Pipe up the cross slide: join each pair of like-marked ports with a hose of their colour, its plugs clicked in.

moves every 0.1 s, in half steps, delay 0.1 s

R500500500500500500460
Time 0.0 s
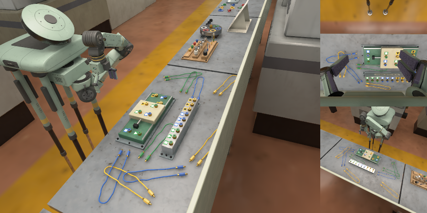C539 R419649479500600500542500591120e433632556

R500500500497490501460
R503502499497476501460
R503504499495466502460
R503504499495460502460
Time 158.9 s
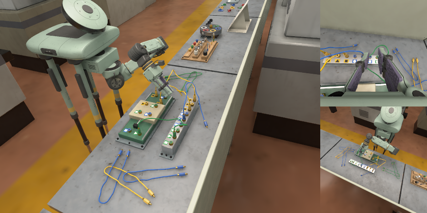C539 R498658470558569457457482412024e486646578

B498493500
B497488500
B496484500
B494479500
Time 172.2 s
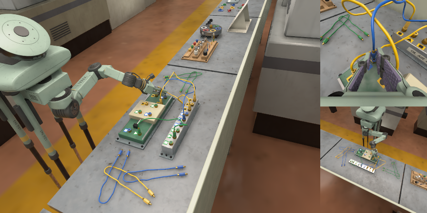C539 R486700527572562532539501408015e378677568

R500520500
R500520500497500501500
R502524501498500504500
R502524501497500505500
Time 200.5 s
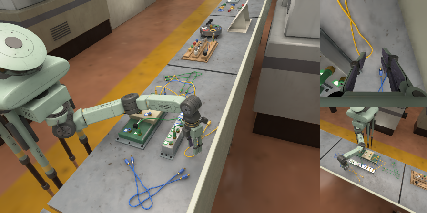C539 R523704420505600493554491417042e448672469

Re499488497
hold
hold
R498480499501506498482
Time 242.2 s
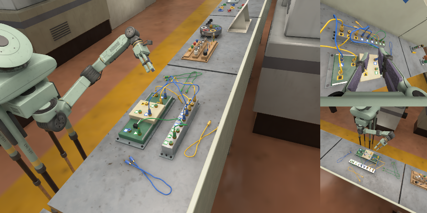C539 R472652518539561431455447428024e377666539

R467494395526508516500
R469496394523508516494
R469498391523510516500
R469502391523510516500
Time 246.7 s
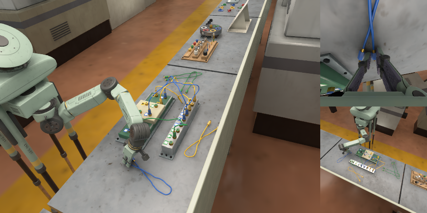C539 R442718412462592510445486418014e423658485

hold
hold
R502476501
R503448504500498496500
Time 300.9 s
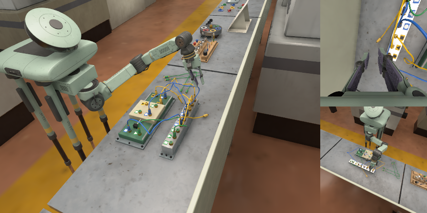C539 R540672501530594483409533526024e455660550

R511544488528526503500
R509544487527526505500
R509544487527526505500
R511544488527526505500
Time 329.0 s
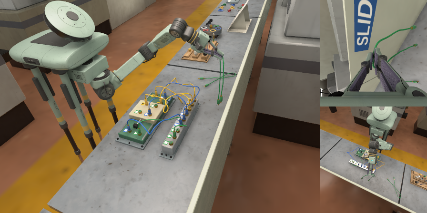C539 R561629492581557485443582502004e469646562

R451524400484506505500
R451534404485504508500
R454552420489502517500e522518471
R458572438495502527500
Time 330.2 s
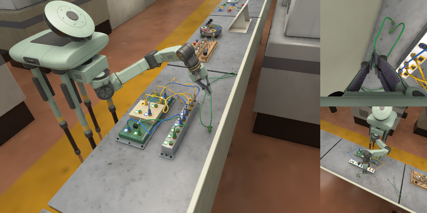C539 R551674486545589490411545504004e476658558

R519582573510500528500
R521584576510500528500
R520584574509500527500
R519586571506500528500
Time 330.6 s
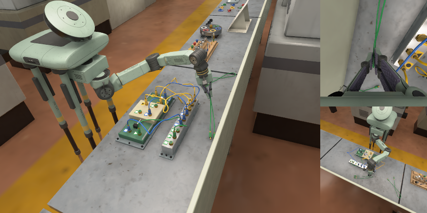C539 R555692502526597497404526506004e477664561

R518584566503500524500
R515582557502500517500
R509574548502500510500
R508560533
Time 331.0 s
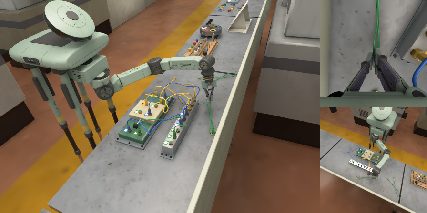C539 R559710515510600499401510507004e478672561

R505546521
R503536511501500498538
R500520504
R500502500
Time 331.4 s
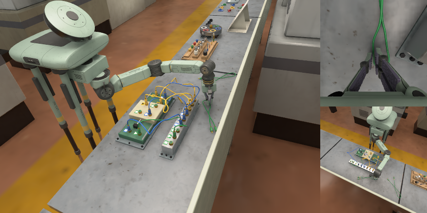C539 R560720519509600499401510507012e477678564

hold
R501494498
R500486500
R498476499
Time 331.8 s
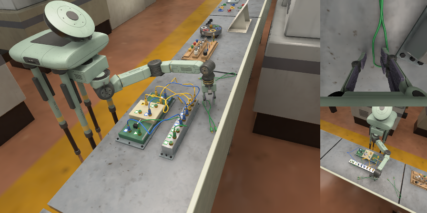C539 R560719519509600499401509507042e477677564

R500460500
R500444500
R500434500
R500438500
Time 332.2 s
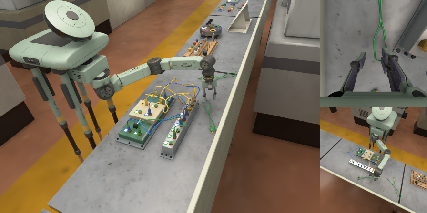C539 R559709519510600499401510507042e477673563

R500462500
hold
R500500500
hold
R500496500500498500482
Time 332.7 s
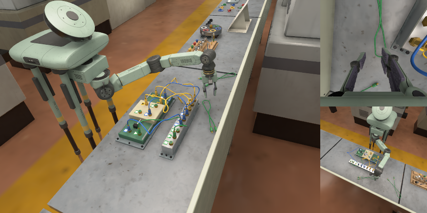C539 R559703519509600499401510507042e478668561

R500478500500496500500
R498456499497492501500
R496448498493480501500e495464493
R496450498491468500500e490460497
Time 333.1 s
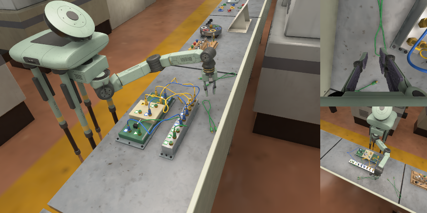C539 R559698519509600499401509504027e478666560

R498456499489464499500
R498456499487462500500
R496456498486462502500
R496454495487462502500
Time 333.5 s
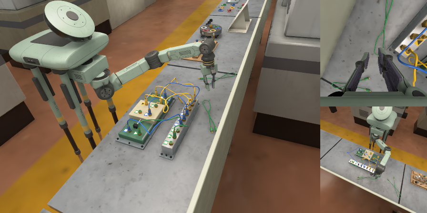C539 R559687519510599492404508474024e476658559

R496454491487462502500
R497456489487462502500
R497458489487462504500
R495460484488464505500
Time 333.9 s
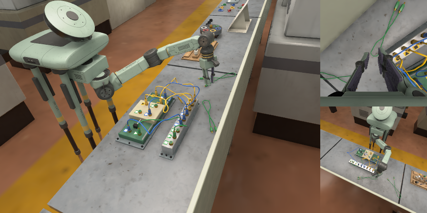C539 R558678517512598486413503451024e475655558

R494462477488464505500
R493466469487464504497
R492474464487462504500
R491484461486462506500
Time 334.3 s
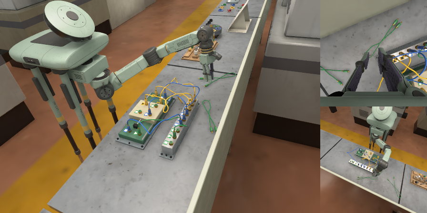C539 R557670513512597480429495429023e475651556

R491492457485464508500
R492498455486464509500
R490500454486464509500
R489500452486464509500
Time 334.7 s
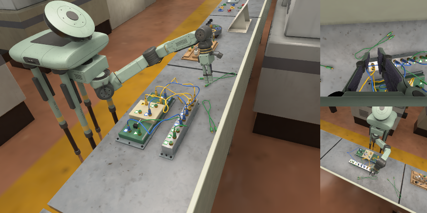C539 R555668504514596474452484414021e475651555

R492500455486464509500
R492500455486466509500
R490500454484466510500
R490500454486466511500
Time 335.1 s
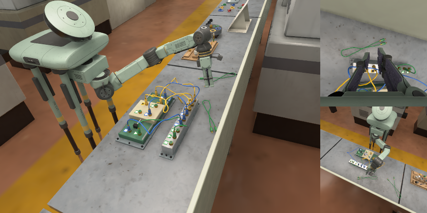C539 R553668494515594469478472407021e475652555

R492500455485464512500
R491500452485464512500
R492502455485466512500
R492504455485466512500
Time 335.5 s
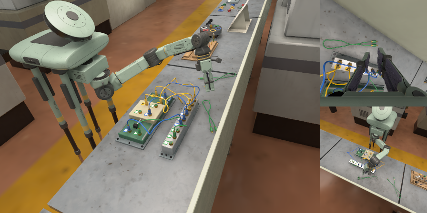C539 R550668483516591462508460409021e476653554

R492514460484466514500
R493522465485466515500
R496532473485466515500
R497536476484468514500e505532516
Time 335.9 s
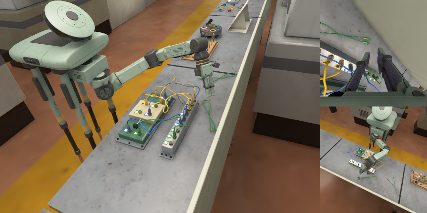C539 R549670475517589457532453417021e476655555

R497540480484468514500
R499542481485468517500
R498544483484468519500
R497544485484468519500
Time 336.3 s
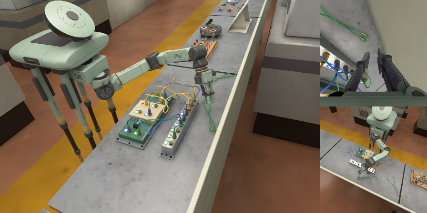C539 R548680470519585451559450436021e477663559

R498544487485468517500
R499542488485468517500
R499544488484470519500
R499546488483470520500
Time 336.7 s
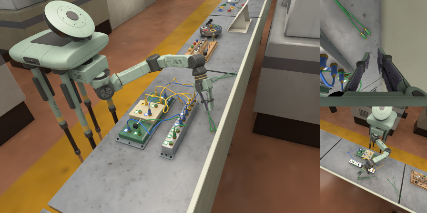C539 R548689467520581445578453458021e477669563

R501544489483470520500
R503544490484470521500
R502544492484470521500
R502546492485472519500
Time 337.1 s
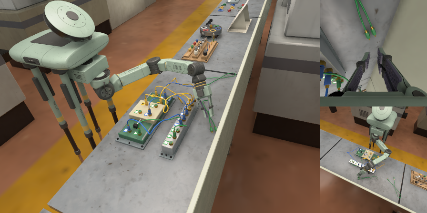C539 R548698465521578441590461479021e476673565

R503546495487478516500
R505542496492486511500
R504526497495494504500
hold
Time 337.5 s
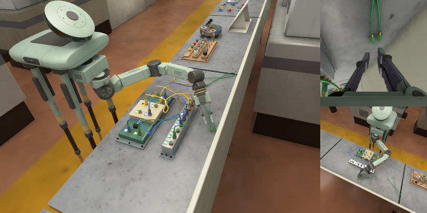C539 R549707464521575437596471498021e476679567

hold
hold
hold
hold
R506524501502500501500
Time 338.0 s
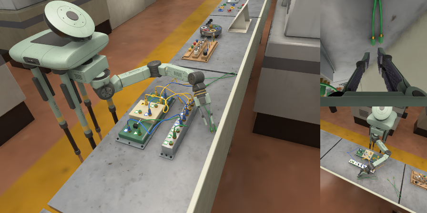C539 R549708463522575437596471499021e476680567

R512546502504500502500
R512544502
R506524501
R502514501
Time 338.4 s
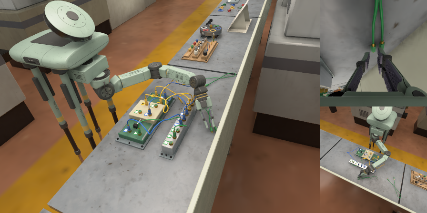C539 R551715464521576438596472498021e477683566

R502512501
R504514502
R502510501
R500506500
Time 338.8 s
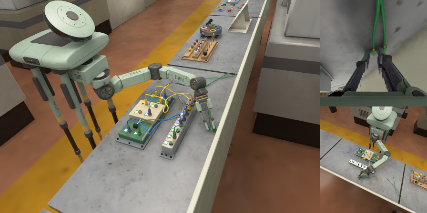C539 R551718464521576438596472498021e477684566

hold
R502502501501500498479
hold
hold
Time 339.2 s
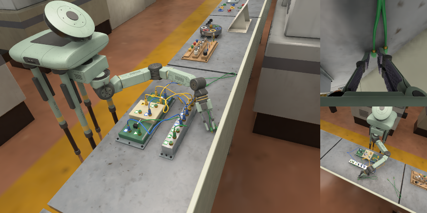C539 R551719464521576438596472498021e477685566

hold
R498500499
hold
hold
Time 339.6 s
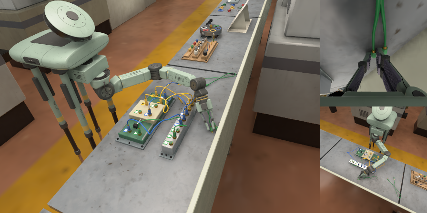C539 R551719464522576438596471498014e477685566

hold
hold
hold
R500478500
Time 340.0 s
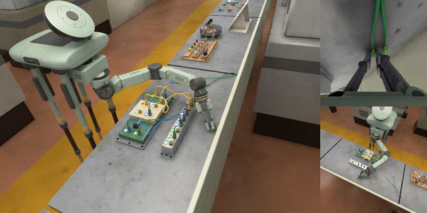C539 R551719464522576438596471498013e477685566

R500452500502502496500
R499428497510508485500
R495422497516514474500
R495420497519518472500
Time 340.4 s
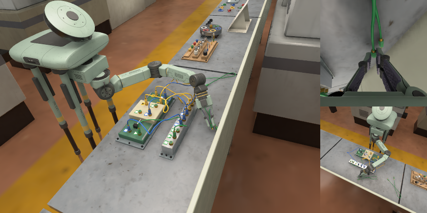C539 R551708464525577441593465493013e477676566

R495420497519518472500e498452490
R493420496519518472500e497450489
R493424496520518474500
R493420496521518473500
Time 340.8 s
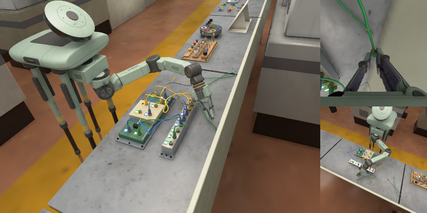C539 R550691463534579448582448475013e476664564

R493420496521518473500
R490424497522518475500
R488422496524518476500
R487424495524518476500e490456479
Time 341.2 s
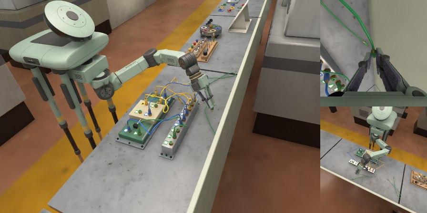C539 R548674462542579456566440456013e473652560

R483426493524518476500e498474478
R475430492524518476500e506490476
R463434490525518477500e508496475
R445456485525518477500e507498483
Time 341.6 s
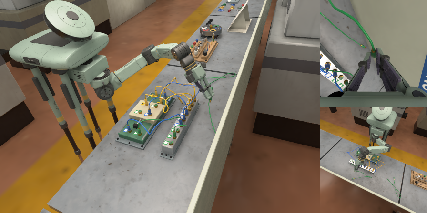C539 R544660461550578462550439439013e473649556

R431480480527518478500e504498488
R425500479527516478500e503498490
R422510477529516479500e499492493
R425522479528516481500e500492491
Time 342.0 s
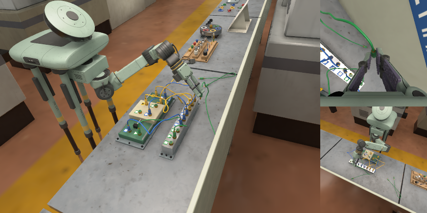C539 R530654458559575470531445422013e474648554

R425530479530518482500e507502483
R428532478529516483500e507498479
R428530478529516483500e499482477
R437538483529516483500e496478478
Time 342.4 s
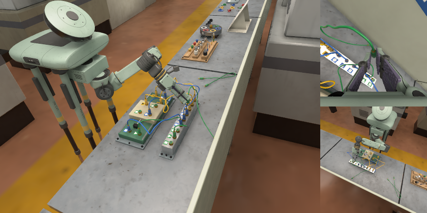C539 R514660453566572478514460409013e475648551

R447556486532516483500
R464570488532516485500
R480576494532514485500
R489578499530514486500e516522477
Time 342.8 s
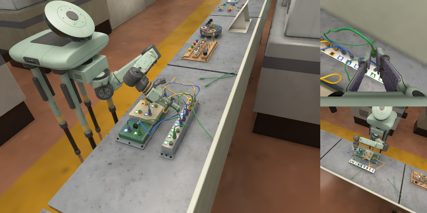C539 R503671450573567486499481402013e474644546

R494574499527512487500e523536474
R496564498521508490500e516526477
R496550498513506496500
R498528499
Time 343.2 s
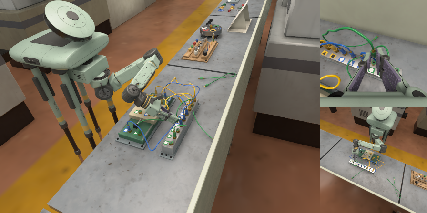C539 R501687450579561492489501401013e477648541

R500510500502500501500
hold
hold
hold
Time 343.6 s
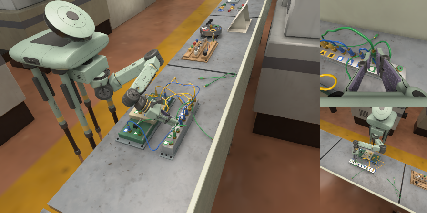C539 R501690449579561493488504401013e478649540

hold
R502478501
R502456501502500501500
R501446503
R502444501502500501500
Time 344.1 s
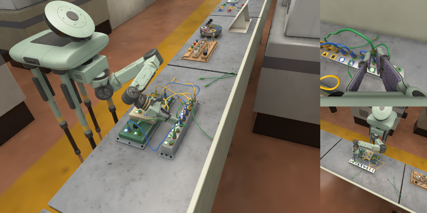C539 R501686449579561493488504401013e477647540

R500440504
R496438512
R484462530
R479500545
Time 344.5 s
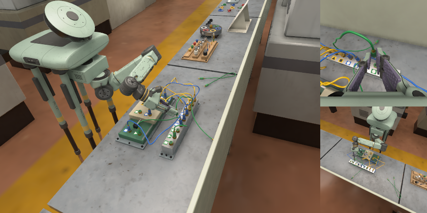C539 R501672451578562493488505401013e474642544

R483550536
R493584517
R499592502
R500580496
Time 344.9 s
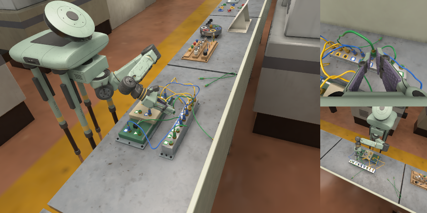C539 R498684458579562494488505401013e475647548

R500560496
R501544498
R503526495
R505516487
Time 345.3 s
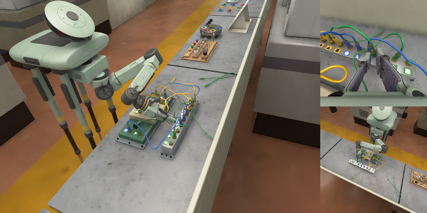C539 R498695457578562494488505401013e477650546

R511506474
R518502466
R514500469
R508500480
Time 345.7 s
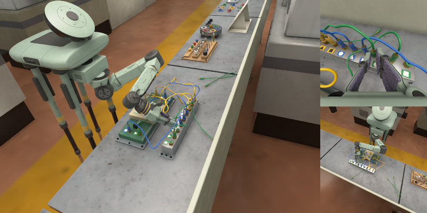C539 R501697451578562494489505401013e479651540

hold
R501502498
R500510500
R500516500
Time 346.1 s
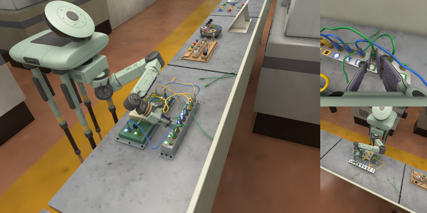C539 R501697450578562494488505401013e479652539

R500520500501500503500
R502524501502500505500
R502526501501500507500
R502528501503500508500
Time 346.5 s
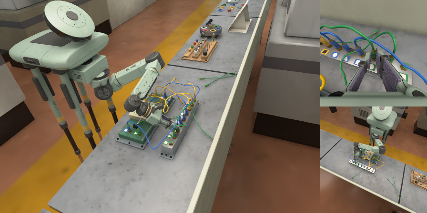C539 R502699449579561494488504401013e480653539

R504532500502500510500
R504536500503500511500
hold
R504530502
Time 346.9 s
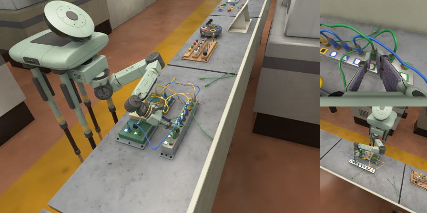C539 R502700449578562493488504401013e480654539

R504530502502500510500
hold
R504528502
R502518501502500505500
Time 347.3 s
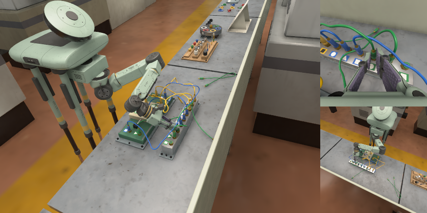C539 R502700449578562493488504401013e480654539

R502506501502500501500
R502502501
R502498501500500500511
hold
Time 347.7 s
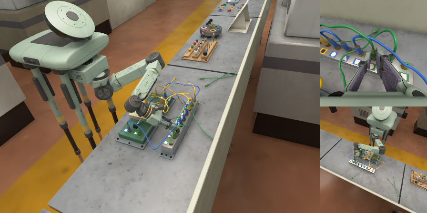C539 R502700449578562493488505401013e480653539

hold
hold
hold
R496498500
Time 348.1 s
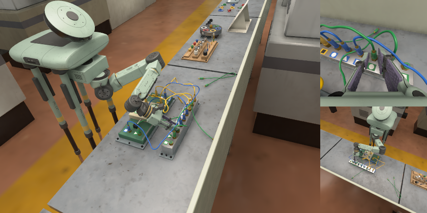C539 R502700449578562493488504401024e480653540

R493496501
R486490502
R478482502
R471476503
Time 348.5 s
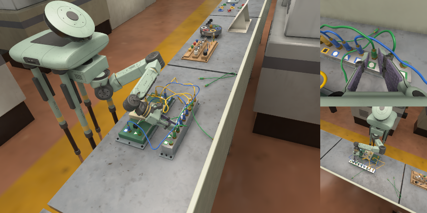C539 R500698450578562493488504401024e480652539

R470468502
R474456502507504499500
R481444501512510499500
R490446502519518499500
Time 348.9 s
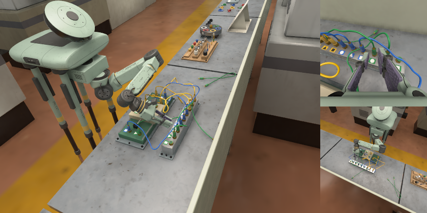C539 R494690450578562493485507401024e478648539

R496456503525524500500
R501458503530526500500
R502458501530526498500
R502460501529526497500
